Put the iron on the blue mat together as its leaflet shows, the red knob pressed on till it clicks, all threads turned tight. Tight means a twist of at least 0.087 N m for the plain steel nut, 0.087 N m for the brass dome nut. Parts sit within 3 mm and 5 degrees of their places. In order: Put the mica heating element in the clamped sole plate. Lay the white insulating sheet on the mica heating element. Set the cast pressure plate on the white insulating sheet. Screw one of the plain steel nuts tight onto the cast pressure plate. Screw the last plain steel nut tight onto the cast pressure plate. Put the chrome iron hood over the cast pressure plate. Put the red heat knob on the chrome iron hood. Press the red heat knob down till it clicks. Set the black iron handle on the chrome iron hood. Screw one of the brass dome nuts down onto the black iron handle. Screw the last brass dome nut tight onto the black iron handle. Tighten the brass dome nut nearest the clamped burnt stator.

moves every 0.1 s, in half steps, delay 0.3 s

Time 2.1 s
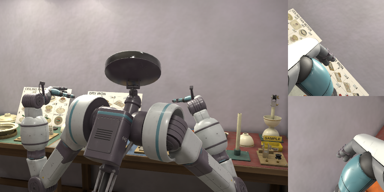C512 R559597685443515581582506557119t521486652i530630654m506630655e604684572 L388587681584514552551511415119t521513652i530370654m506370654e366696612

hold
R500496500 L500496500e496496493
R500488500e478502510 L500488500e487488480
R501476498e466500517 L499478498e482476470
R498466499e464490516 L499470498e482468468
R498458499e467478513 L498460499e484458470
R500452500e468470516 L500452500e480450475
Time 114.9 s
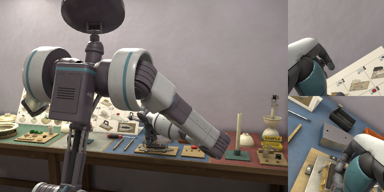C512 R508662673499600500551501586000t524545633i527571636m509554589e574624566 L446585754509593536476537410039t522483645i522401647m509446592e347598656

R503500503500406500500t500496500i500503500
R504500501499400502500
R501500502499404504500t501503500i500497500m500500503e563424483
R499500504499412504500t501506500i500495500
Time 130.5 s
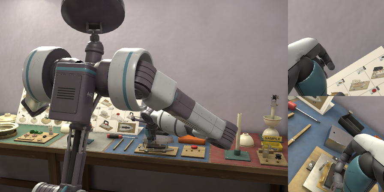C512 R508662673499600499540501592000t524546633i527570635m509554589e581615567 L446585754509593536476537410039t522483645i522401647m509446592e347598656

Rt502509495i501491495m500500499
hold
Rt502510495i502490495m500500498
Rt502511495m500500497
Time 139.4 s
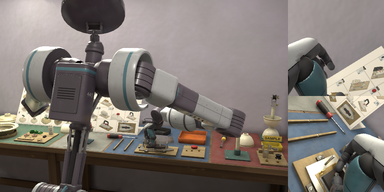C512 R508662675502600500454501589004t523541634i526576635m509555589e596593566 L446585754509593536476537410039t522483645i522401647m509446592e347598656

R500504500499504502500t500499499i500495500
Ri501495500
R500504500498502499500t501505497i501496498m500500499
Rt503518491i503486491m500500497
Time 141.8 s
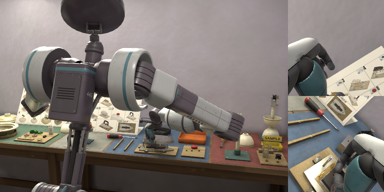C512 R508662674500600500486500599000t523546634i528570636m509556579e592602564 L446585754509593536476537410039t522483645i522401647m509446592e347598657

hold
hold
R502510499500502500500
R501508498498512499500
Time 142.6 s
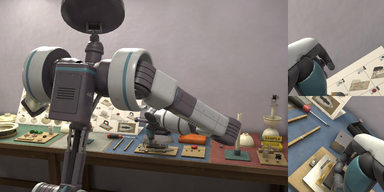C512 R508662674500600499507501600000t523546634i528570636m509556579e588607565 L446585754509593536476537410039t522483645i522401647m509446592e347598656

R501510496500534500500
R501510498500524500500
hold
hold
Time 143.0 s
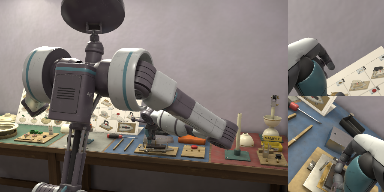C512 R508662674500600500527500596000t522546634i528570636m509556579e585612566 L446585754509593536476537410039t522483645i522401647m509446592e347598656

hold
R502510499498504499500
R502508499498514499500
R501508496500522500500
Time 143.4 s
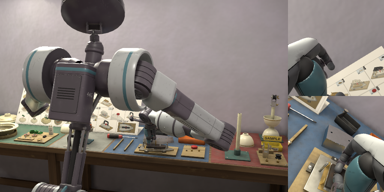C512 R508662674500600500528500596000t522546634i528570636m509556579e584612566 L446585754509593536476537410039t522483645i522401647m509446592e347598657

R501508496501522498500
R501508498501518498500
R501510498500526500500
R501510496498534499500t508531479
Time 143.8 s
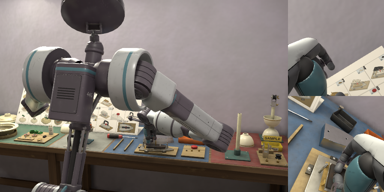C512 R508662674500600500539500592000t522546634i528570636m509556579e581615567 L446585754509593536476537410039t522483645i522401647m509446592e347598657

R501510498498524499500
hold
hold
R502506499501500498500t506524485i504477484
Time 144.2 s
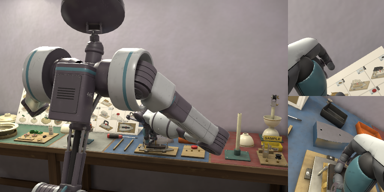C512 R508662673500600500555500584000t522546634i528570636m509556579e577619570 L446585754509593536476537410039t522483645i522401647m509446592e347598657

R501504498501498498500t502509496i501491496
R501504498500498500500t500499500i499500500
R501504498500490500500i500501500
R502504499500456500500t500498500e540464478
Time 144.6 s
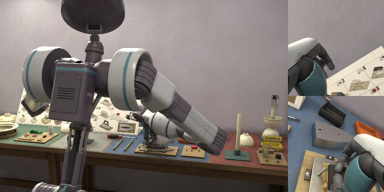C512 R508662673501600500554500584000t523546634i528570636m509556579e577619570 L446585754509593536476537410039t522483645i522401647m509446592e347598656

R502502501499420502500i500502500
R503502503499404502500t500496500i500503500
R501502502499402504500t500496500i499506500m500499504e561426478
R501502502499412504500t501497500i499506500m500499508
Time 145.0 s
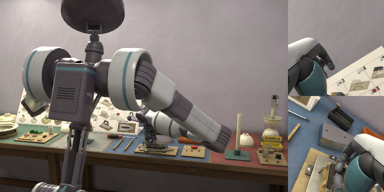C512 R508662674501600499515501599000t523544634i528571636m509556579e584612566 L446585754509593536476537410039t522483645i522401647m509446592e347598656

R501502502499422504500m500498509
R501502502499432504500t501505499i499499500m499500510
R501504502501458504500t501507499i500496500
R500506500499484504500m500501504
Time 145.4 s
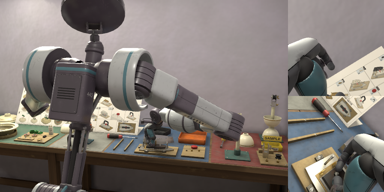C512 R508662674502600500453501588004t523541634i527577635m509554587e594598564 L446585754509593536476537410039t522483645i522401647m509446592e347598656

R501506498498498501500i501495500
R501506498498504499500t500498500
Ri500495500
Ri500495500
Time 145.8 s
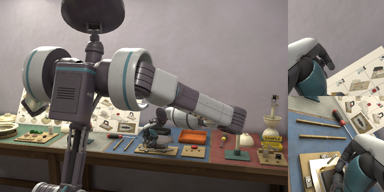C512 R508662675500600500443500582000t524546633i527573635m509554592e595594565 L446585754509593536476537410039t522483645i522401647m509446592e347598656

Ri500495500
Rt500501500i500499500
Rt502510496i502492495m500500498
Rt503520489i504482488m500499496
Rt505529481i506473480
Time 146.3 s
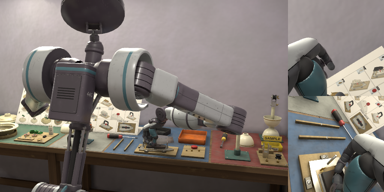C512 R508662675500600500444500583000t524545633i527570636m509555592e595595565 L446585754509593536476537410039t522483645i522401647m509446592e347598656

Ri506473479m500500496
R501508498498500499500t505530480i506472478m500500496
Rm500500496
Rm500500496
Ri506471478m500500496
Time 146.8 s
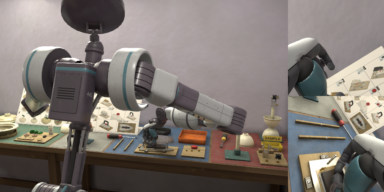C512 R508662675500600500444500583000t524546633i527570636m509554587e595595565 L446585754509593536476537410039t522483645i522401647m509446592e347598656

R501508498
Rm500500496
hold
hold
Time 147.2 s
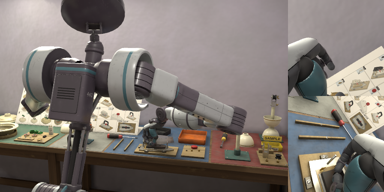C512 R508662675500600500444500583000t524546634i528570636m509554582e595594565 L446585754509593536476537410039t522483645i522401647m509446592e347598656

Rm500502499
hold
hold
hold
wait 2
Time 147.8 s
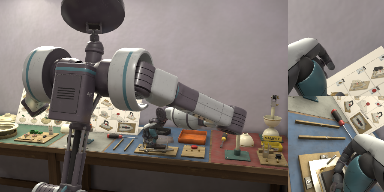C512 R508662675500600500444500583000t524546634i528570636m509556579e595594565 L446585754509593536476537410039t522483645i522401647m509446592e347598656

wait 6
R501508498498502499500
R501510498498512499500
R501510496499522498500
R501510496499520498500
R501510496498518499500
R503510497500526500500
R503510497501532498500
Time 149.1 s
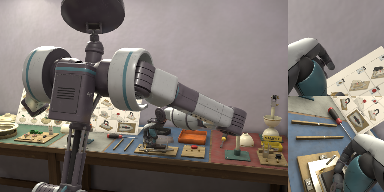C512 R508662675500600500453500588000t523546634i528570636m509556579e595597564 L446585754509593536476537410039t522483645i522401647m509446592e347598656

R501510496499522498500
hold
hold
R502510499500502500500
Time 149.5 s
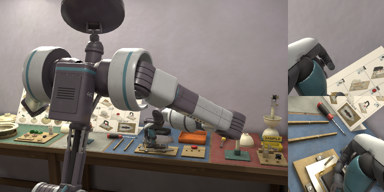C512 R508662674501600500469500595000t523547634i528570636m509556579e593601563 L446585754509593536476537410039t522483645i522401647m509446592e347598656

hold
R502510499500504500500
R503510497498514499500
R503510497498524499500
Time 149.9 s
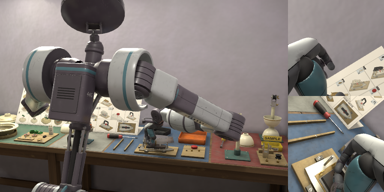C512 R508662674500600500470500595000t523546634i528570636m509556579e593601563 L446585754509593536476537410039t522483645i522401647m509446592e347598656

R503510497500524500500
R503510497500520500500
R503510497499526498500
R503510497499532498500
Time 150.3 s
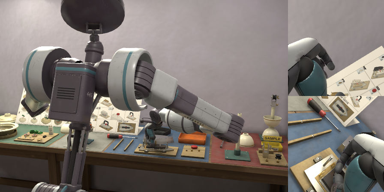C512 R508662674500600500482500598000t522546634i528570636m509556579e591603562 L446585754509593536476537410039t522483645i522401647m509446592e347598656

R503510497500524500500t509530479
hold
hold
Rt507522486i504478485
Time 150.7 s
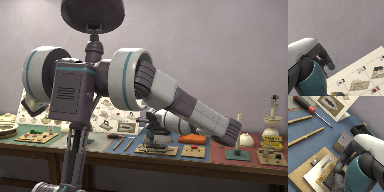C512 R508662674500600500499500600000t520546634i528570637m509556579e589607563 L446585754509593536476537410039t522483645i522401647m509446592e347598656

R504508499t502507497i501493497
Rt500499500i500501500
R504504499
R502490499500494500500t500498500
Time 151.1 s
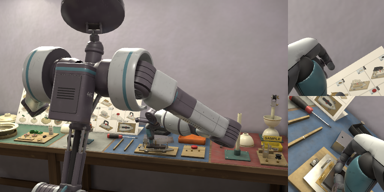C512 R508662674500600500499500600000t521546634i528570637m509556579e589608563 L446585754509593536476537410039t522483645i522401647m509446592e347598656

R502472499500484500500i500502500
R502456501500476500500t500496500i500504500
R500450500500474500500t501494500i499506500m500499506
R500456500500476500500t503495499i499505499m500500507e521460508
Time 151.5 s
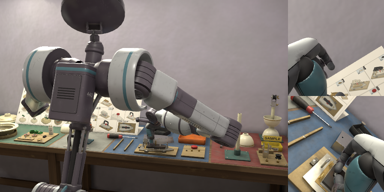C512 R509660674500600500493500600000t521545634i528572637m509556579e590606562 L446585754509593536476537410039t522483645i522401647m509446592e347598657

R500468500500480500500t503497500i499502499m500500507e517466507
R499482502499488502500m500500507e507482504
Rt501500500m500499506
Rm500499505
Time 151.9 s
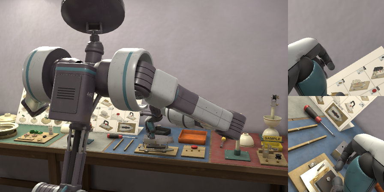C512 R508650674501600500475500597007t523539633i527577636m509556585e594598564 L446585754509593536476537410039t522483645i522401647m509446592e347598657

Rm500499503
hold
hold
hold
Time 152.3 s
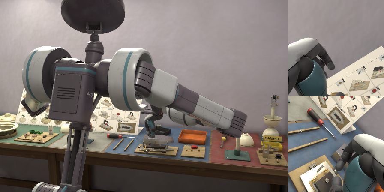C512 R508650674500600500474500596006t524539633i527577636m509554593e595597564 L446585754509593536476537410039t522483645i522401647m509446592e347598656

R501502498
hold
R501500498
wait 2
R504484499504506499500
R514470496511512499500
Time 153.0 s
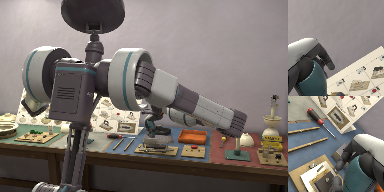C512 R509650674500600500474500596006t524539633i527577636m509554593e595597563 L446585754509593536476537410039t522483645i522401647m509446592e347598656

R538470490516520496500
R565480486516526496500
R580486482515528498500
R587490482515530498500e525486430
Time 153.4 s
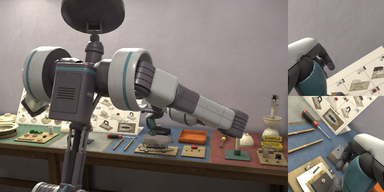C512 R514644673502600508485492599006t524539633i527577636m509554593e597597559 L446585754509593536476537410039t522483645i522401647m509446592e347598656

R591494483513532500500
R594496484508532502500
R594502486501532504500
R593504488494532505500
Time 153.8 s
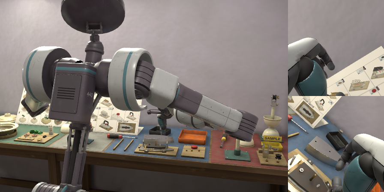C512 R534642669505598517508482598006t524539633i527577636m509554593e602594544 L446585754509593536476537410039t522483645i522401647m509446592e347598656

R591512487490530505500e513478477
R587520488488530505500e511480484
R571530492486526504500
R554542493486522504500
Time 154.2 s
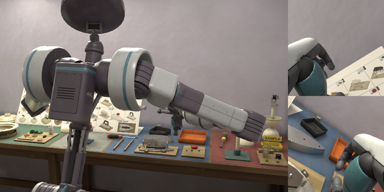C512 R554644666504599512531487594006t524539633i527577636m509554593e605590535 L446586754509593536476537410039t522483645i522401647m509446592e347598656

R535552496489516503500
R521554498491512502500
R511550499493508502500
R504542499496504501500
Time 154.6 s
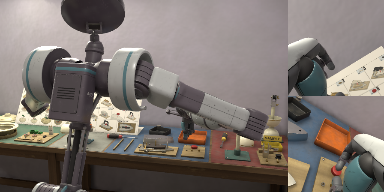C512 R564652664501600503544497590006t524539633i527577636m509554593e605591535 L446585754509593536476537410039t522483645i522401647m509446592e347598656

R500524500498502499500
hold
hold
R500500500
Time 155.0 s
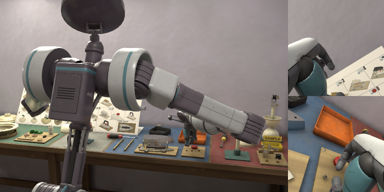C512 R565661664500600499548500588006t524539633i527577636m509554593e603594536 L446585754509593536476537410039t522483645i522401647m509446592e347598656

R500502500500502500500
R498508501500512500500
R493514502500522500500e490516518
R491518503500528500500
R491518503501530498500
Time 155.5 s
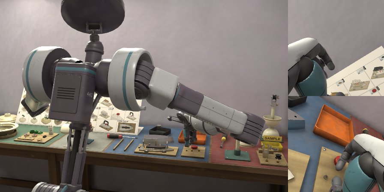C512 R565661664500600500551500586006t524539633i527577636m509554593e602596536 L446585754509593536476537410039t522483645i522401647m509446592e347598656

R491520503501530498500
R491522502501526498500
R493524502500516500500
R498522501500508500500
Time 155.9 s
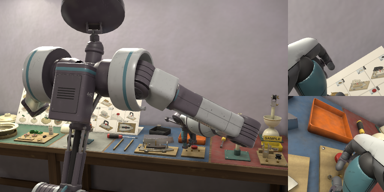C512 R563665665500600500567500575006t524539633i527577636m509554593e599602541 L446585754509593536476537410039t522483645i522401647m509446592e347598656

R500514500
hold
hold
Ri499501501
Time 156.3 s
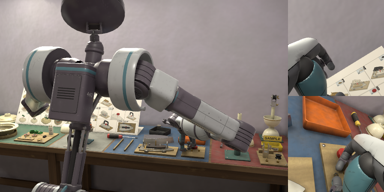C512 R562669665500600500574500567006t524539633i527577635m509554593e596605543 L446585754509593536476537410039t522483645i522401647m509446592e347598656

Rt500502500i499499501
Rt500505500i500496501
hold
Rt500504500i500495500
R501502498t500503500i500495500
Rt500503500
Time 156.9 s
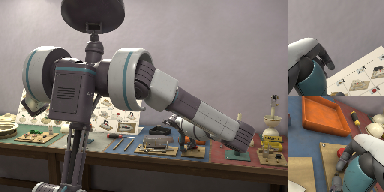C512 R562669665500600501575500567000t524543633i527574635m509554593e596605543 L446585754509593536476537410039t522483645i522401647m509446592e347598656

Rt500503500i500496501
Rt500500499i500499499
Rt501501499m500500497
Rm500499496
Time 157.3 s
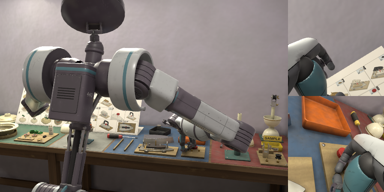C512 R563669665500600500574500567000t524545634i527570636m509554593e596605543 L446585754509593536476537410039t522483645i522401647m509446592e347598656

Rt501503499i501497499
R500502500m500500496
hold
hold
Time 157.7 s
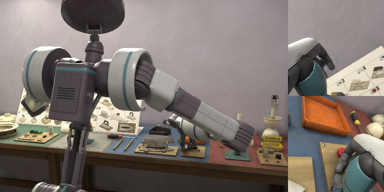C512 R562669665500600500574500567000t524545633i527570635m509553589e596605543 L446585754509593536476537410039t522483645i522401647m509446592e347598656

Ri500497499m500501497
R500500500
hold
R500498500
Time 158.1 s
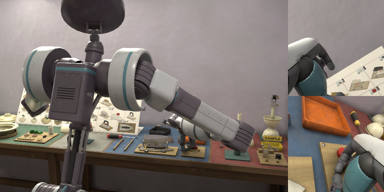C512 R563669665500600500574500567000t524545633i528570635m509554586e596605543 L446585754509593536476537410039t522483645i522401647m509446592e347598656

R500496500
R500494500
R500488500
R500480500
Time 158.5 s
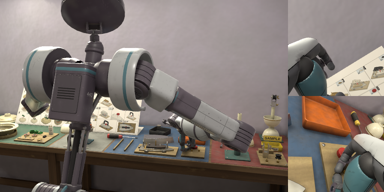C512 R562669665500600500574500567000t524545633i527570635m509555584e596605543 L446585754509593536476537410039t522483645i522401647m509446592e347598656

R499472502
R499462502501498498500
R498442501502496499500
R494424500504492499500e516468501
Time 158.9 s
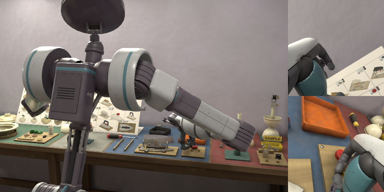C512 R562664665500600500574500567000t524545633i527570635m509555584e597604543 L446585754509593536476537410039t522483645i522401647m509446592e347598656

R470424502505484497500e513472504
R444438504507476496500e506484508
R425466507507470496500e499498510
R416486510507466496500e494506515
